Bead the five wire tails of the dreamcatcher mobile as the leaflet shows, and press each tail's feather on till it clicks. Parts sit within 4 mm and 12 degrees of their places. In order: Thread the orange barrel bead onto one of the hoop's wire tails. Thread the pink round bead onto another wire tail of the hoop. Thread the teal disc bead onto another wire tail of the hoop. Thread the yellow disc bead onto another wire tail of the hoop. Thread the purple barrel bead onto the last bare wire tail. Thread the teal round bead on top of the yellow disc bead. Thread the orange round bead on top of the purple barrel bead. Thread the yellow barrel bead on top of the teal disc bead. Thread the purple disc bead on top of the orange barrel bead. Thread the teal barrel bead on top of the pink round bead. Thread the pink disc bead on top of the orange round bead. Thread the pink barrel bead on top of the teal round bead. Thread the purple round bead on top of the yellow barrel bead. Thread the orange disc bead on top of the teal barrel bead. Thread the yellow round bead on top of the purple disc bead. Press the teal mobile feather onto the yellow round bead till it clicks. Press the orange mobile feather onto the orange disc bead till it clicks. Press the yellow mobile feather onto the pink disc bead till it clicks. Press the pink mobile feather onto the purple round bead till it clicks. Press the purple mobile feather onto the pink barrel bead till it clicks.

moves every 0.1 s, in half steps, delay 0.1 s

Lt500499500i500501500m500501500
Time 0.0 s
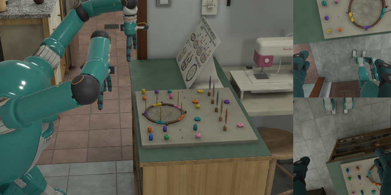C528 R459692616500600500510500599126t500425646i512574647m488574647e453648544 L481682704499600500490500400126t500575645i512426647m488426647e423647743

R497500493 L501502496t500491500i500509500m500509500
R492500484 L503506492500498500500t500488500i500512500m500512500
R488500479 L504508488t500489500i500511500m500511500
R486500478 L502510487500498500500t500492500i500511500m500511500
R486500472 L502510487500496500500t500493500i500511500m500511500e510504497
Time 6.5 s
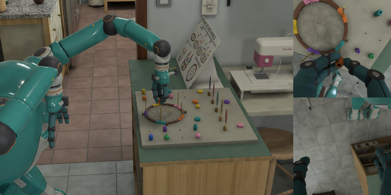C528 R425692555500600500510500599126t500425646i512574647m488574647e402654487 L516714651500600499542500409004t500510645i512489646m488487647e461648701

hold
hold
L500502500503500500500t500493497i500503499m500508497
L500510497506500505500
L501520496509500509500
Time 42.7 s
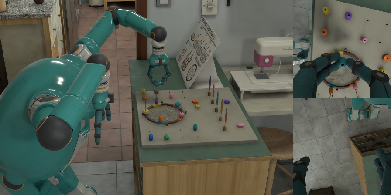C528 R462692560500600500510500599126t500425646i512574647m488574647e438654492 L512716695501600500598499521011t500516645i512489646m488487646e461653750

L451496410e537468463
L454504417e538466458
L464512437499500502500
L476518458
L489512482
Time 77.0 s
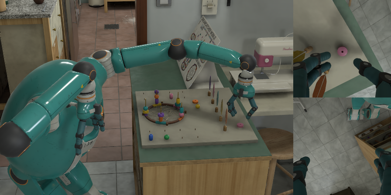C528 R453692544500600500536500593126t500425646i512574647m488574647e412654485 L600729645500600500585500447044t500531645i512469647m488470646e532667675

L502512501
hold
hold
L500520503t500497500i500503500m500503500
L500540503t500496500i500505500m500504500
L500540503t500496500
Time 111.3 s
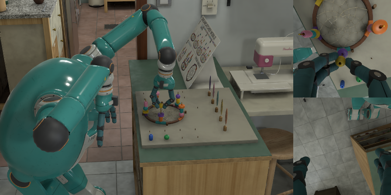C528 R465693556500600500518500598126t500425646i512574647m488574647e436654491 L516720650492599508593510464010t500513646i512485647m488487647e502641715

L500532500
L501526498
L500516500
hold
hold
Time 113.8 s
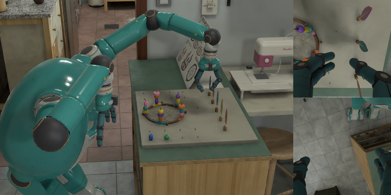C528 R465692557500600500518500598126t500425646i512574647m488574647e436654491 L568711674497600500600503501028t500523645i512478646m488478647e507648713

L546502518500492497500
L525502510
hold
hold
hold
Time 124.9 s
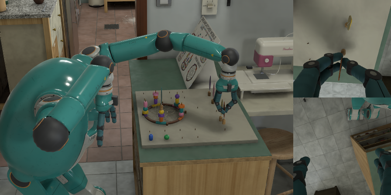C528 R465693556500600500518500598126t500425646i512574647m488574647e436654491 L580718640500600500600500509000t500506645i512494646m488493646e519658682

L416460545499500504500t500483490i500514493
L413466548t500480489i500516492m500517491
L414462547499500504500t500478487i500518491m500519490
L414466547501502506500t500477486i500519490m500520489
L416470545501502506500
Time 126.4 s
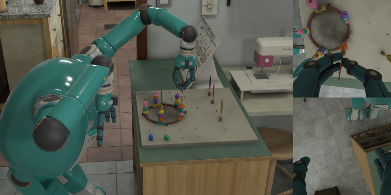C528 R465692556500600500518500598126t500425646i512574647m488574647e436654491 L538703661493600500599507508000t500506645i512494646m488493646e499643722

L499508504500488500500e496496502
L498510506500486500500
L498510503500490500500
L499512502
L500512500
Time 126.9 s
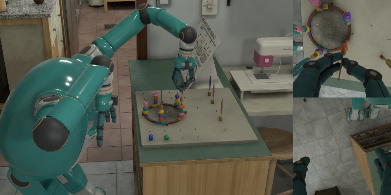C528 R465692556500600500518500598126t500425646i512574647m488574647e436654491 L538705662493600499598507517000t500506645i512494646m488493646e499643723

L500512500
L500512500
L500512500
L500512500
L500512500
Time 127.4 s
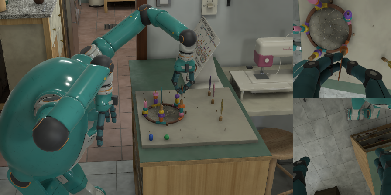C528 R465692556500600500518500598126t500425646i512574647m488574647e436654491 L538708662493600499598507517000t500506645i512494646m488493646e499644723

L499514502t500483490m500516492
L499518502t500479488i500516492m500519490
Lt500477486i500518491m500520489
Lm500520490
hold
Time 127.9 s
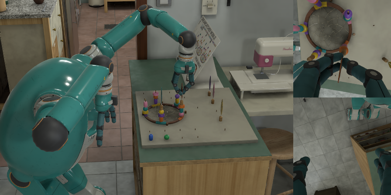C528 R465693556500600500518500598126t500425646i512574647m488574647e436654491 L538709662494600499598506517000t500506644i512494646m488493646e499644723

Lt500478487
Lt500482490i500515493m500516492
L500510503t500493497i500506498m500506498
L502506501t500501500i500499500m500499500
L500504500t500502500i500498500m500498500
L500504500t500503500i500497500m500497500
L500496500t500503500i500496500m500496500
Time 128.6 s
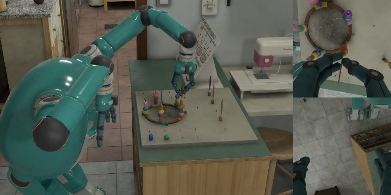C528 R465693556500600500518500598126t500425646i512574647m488574647e436654491 L538710662493600499598507517000t500508645i512492646m488491646e499645723

L500484500t500512500i500489500m500489500
L500464500t500513500i500488500m500489500
L500448500501502498500t500510501
L508430496501504498500
L520424490501504498500e499472474
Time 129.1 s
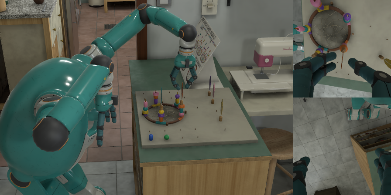C528 R465692557500600500518500598126t500425646i512574647m488574647e436654491 L538701662494600499599506516024t500521645i512480646m488480646e498643723

L546456477500504497500e514478456
L572500466500504497500
L585534468500504497500
L586546473501504496500
L585548488501504496500
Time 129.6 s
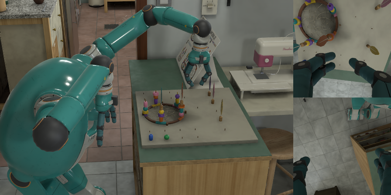C528 R465693556500600500518500598126t500425646i512574647m488574647e436654491 L555697655496600499599504512026t500522646i512479646m488479646e504641711

L586548501501504496500
L583546511
L577544516499504494500
L561534515
L543522512
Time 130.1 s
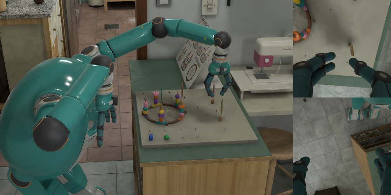C528 R465692556500600500518500598126t500425646i512574647m488574647e436654491 L576709657499600500600501509026t500522646i512479646m488479646e514651698

L523512506
hold
L502500501
hold
L502502501t500496500i500502501m500502501
L504520498t500495500i500504501m500504501
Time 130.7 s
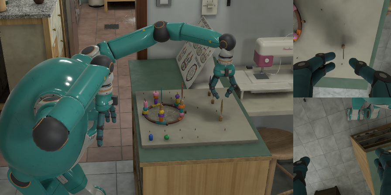C528 R465692556500600500518500598126t500425646i512574647m488574647e436654491 L581711658499600500600501508026t500522646i512479646m488479646e516654695

L507540497t500495500m500504500
L504552498t500495500i500506500m500506500
L500556500t500495500i500506500m500506500
L500544500t500495500i500506500m500505500
L500530500t500495500i500506500m500506500
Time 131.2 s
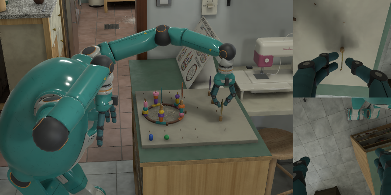C528 R465692556500600500518500598126t500425646i512574647m488574647e436654491 L581723658499600500600501508011t500514646i512486647m488486647e517659695

L500516500t500495500i500506500m500506500
L500508500t500495500i500506500m500506500
Lt500495500i500506500m500506500
L500502500t500495498i500505498m500504498
Lt500486492i500511494m500511494
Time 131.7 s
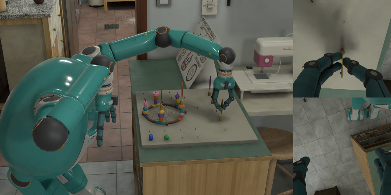C528 R465692556500600500518500598126t500425646i512574647m488574647e436654491 L582726658500600500600500508000t500508646i512493648m488493647e518661696

Lt500478486i500517490m500517490
L500494500t500476485i500519490m500519490
L500488500m500519490
L500478500
L499470502
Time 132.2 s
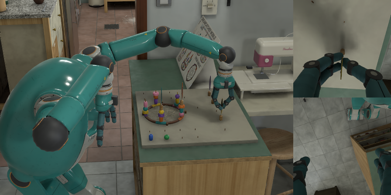C528 R465692556500600500518500598126t500425646i512574647m488574647e436654491 L581724658499600500600501508000t500506644i512494646m488493646e518660696

L483464510e488470516
L461464519
L436466530500500503500
L416466541
L407470546500498503500
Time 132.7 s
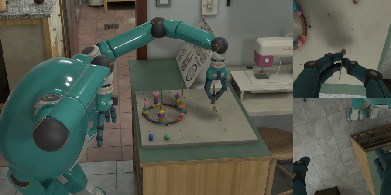C528 R465692556500600500518500598126t500425646i512574647m488574647e436654491 L571715663499600500600501509000t500506644i512494646m488493646e513653704

L404474547
L404474547499498504500
L404474547e439486574
L403474548501498506500e437490570
L403476548e436502567
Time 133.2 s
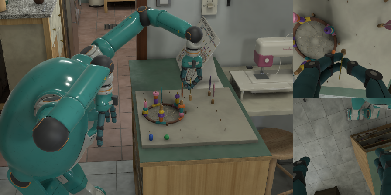C528 R465692556500600500518500598126t500425646i512574647m488574647e436654491 L545708675497600500599503510000t500506644i512494646m488493646e497647727

L406476548e435512566
L406478548499498504500e433518562
L407478546
L411484544502498504500
L431494534
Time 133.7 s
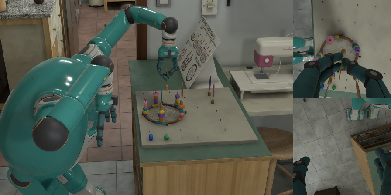C528 R465692556500600500518500598126t500425646i512574647m488574647e436654491 L520702687495600499599505512000t500506644i512494646m488493646e479650745

L452504525
L476506512500500503500
L492502504
L499500502500500503500
hold
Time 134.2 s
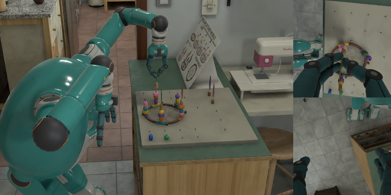C528 R465692556500600500518500598126t500425646i512574647m488574647e436654491 L511702691494600499599506512000t500506644i512494646m488493646e471655751

hold
L500504497
L498508496
L495510496
L495510496
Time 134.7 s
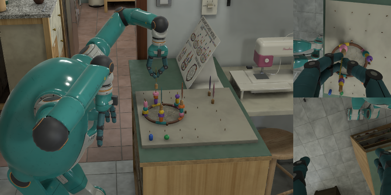C528 R465692556500600500518500598126t500425646i512574647m488574647e436654491 L510704691493600500599507512000t500506644i512494646m488493646e471655751

L498510499
L500512500
L500512500
L500512500
L500510500
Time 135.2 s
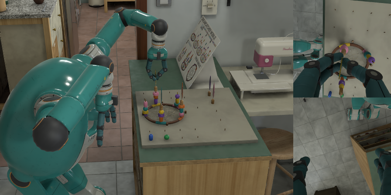C528 R465692556500600500518500598126t500425646i512574647m488574647e436654491 L510707691493600500599507512000t500506644i512494646m488493646e471655751

L500510500
L500512500
L500512500
L500514500
L500516500
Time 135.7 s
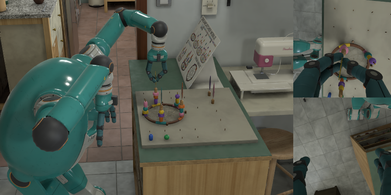C528 R465692556500600500518500598126t500425646i512574647m488574647e436654491 L510709690494600499599506512000t500506644i512494646m488494646e471656751

hold
L499514502
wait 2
L499508502t500486493i500512495m500512495
L499504502t500498499i500502499m500502499
L499502502t500501500i500499500m500499500
Lt500502500i500498500m500498500
L500496500t500503500i500497500m500497500
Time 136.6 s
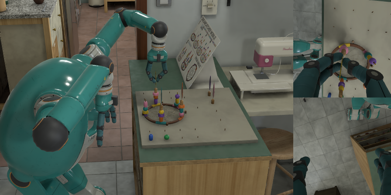C528 R465693556500600500518500598126t500425646i512574647m488574647e436654491 L510709691493600499599507512000t500508645i512493646m488492646e471656751

L500484500t500506500i500493500m500494500
L500464500t500514500i500487500m500488500
L503444500t500512500
L512428501500502497500t500507501m500492501
L526422502
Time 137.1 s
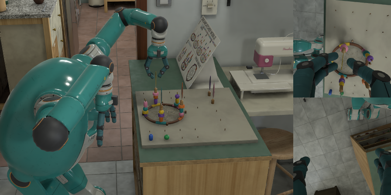C528 R465692556500600500518500598126t500425646i512574647m488574647e436654491 L510702691494600499599507512021t500520645i512482646m488482646e471655751

L554452504
L584488507501502498500
L597516509
L597526509500502497500
L597532509
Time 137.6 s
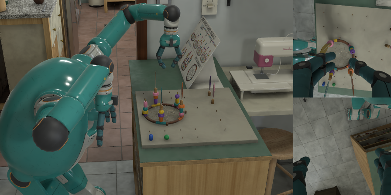C528 R465692556500600500518500598126t500425646i512574647m488574647e436654491 L527692692495600500599505511026t500522646i512479646m488479647e479650745

L596532510501500496500t500501500
L599532510501500496500
L599532510501502496500e548498458
L599534510501502496500
L597534509
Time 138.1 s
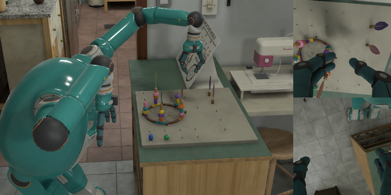C528 R465692556500600500518500598126t500425646i512574647m488574647e436654491 L553700695497600500599503510027t500523646i512479646m488479647e492650735

L590534509501502496500
L582534510
L561534507
L538530503
L516518502
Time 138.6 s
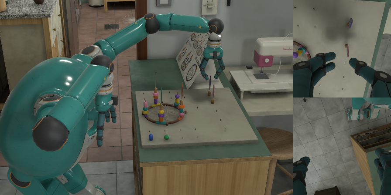C528 R465692556500600500518500598126t500425646i512574647m488574647e436654491 L575709698498600500600502508027t500523646i512479646m488479647e505655722

L504506501
L502500501500500497500
hold
hold
L501522498t500495500i500503501m500505500
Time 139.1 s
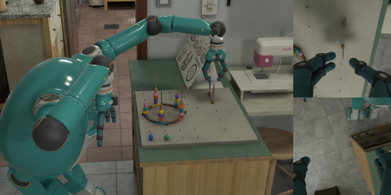C528 R465692556500600500518500598126t500425646i512574647m488574647e436654491 L577711698500600500600500508027t500523646i512479646m488479647e506656721

L504544498t500494500i500504501
L503556500t500494500i500505500m500506500
L501554498t500494500i500506500m500506500
L500544500t500494500i500506500m500506500
L500530500t500494500i500506500m500506500
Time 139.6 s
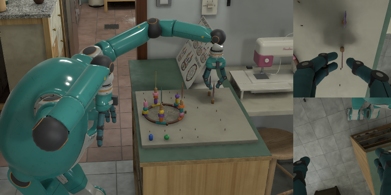C528 R465692556500600500518500598126t500425646i512574647m488574647e436654491 L578722698500600500600500508015t500516646i512484647m488485647e507660722

L500516500t500494500i500506500m500506500
L500508500t500494500i500506500m500506500
L500502500t500494500i500506500m500506500
Lt500495498i500504498m500504498
Lt500486492i500511494m500511494
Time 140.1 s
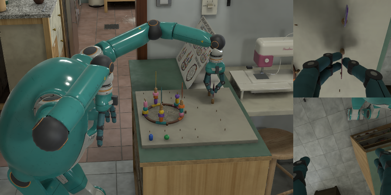C528 R465692556500600500518500598126t500425646i512574647m488574647e436654491 L578726698500600500600500508000t500508646i512492647m488492647e508662722

Lt500478486i500517490m500518490
L500494500t500476485i500519490m500520490e501490496
L500486500m500520489
L500476500
L497472500
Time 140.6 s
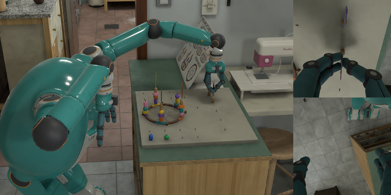C528 R465692556500600500518500598126t500425646i512574647m488574647e436654491 L578724698500600500600500508000t500506645i512493646m488493646e507660722

L485466497
L467462491500500503500
L445460484500498503500t500479488i500517492m500518491
L428458480499498504500t500484491i500513494m500515493
L418460477499498504500
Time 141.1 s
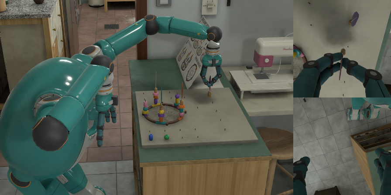C528 R465692556500600500518500598126t500425646i512574647m488574647e436654491 L571715696499600500600501509000t500506645i512493646m488493646e503656726

L415462478499498504500t500482490i500515493m500517492
L415464478499498504500t500479488i500517492m500518491
L415466478501498506500t500477486i500518491m500520489
L418472477
L425476480499500504500e469486519
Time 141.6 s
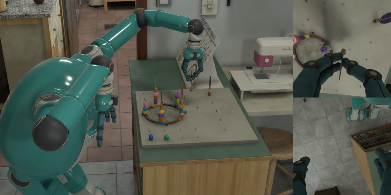C528 R465692556500600500518500598126t500425646i512574647m488574647e436654491 L548705689496600500599504511000t500506645i512494646m488493646e492651736

L442488485e478492514
L461498489499498504500
L479504495t500479488i500516492m500519491
L494502498t500484491i500512494m500515493
hold
